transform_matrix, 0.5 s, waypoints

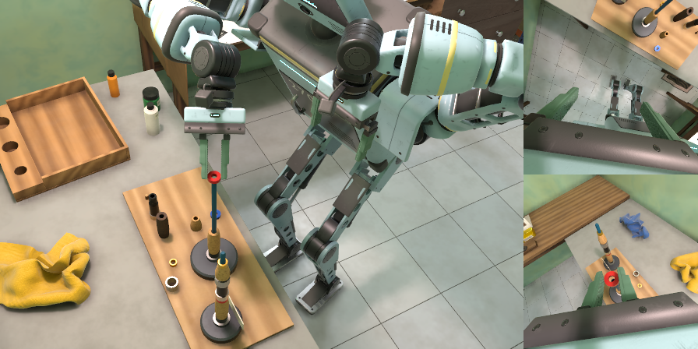R 526 111 318, 45 55 -71, 78 -63 1, 25. L 299 210 356, 0 0 -100, 0 -100 0, 110. Base. Camera 920 620 1061, -47 -46 -75, -75 66 7
right matrix: 0.441 0.779 0.445 0.526 0.554 -0.627 0.548 0.111 0.706 0.005 -0.708 0.318; gripper: 0.025
left matrix: 1.000 0.000 0.000 0.299 0.000 -1.000 0.001 0.210 0.000 -0.001 -1.000 0.356; gripper: 0.110
base: 0.000 0.000 0.000

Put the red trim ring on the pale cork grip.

right matrix: 0.440 0.779 0.447 0.527 0.554 -0.627 0.547 0.111 0.706 0.007 -0.708 0.201; gripper: 0.000
left matrix: 1.000 0.000 0.000 0.299 0.000 -1.000 0.000 0.210 0.000 0.000 -1.000 0.356
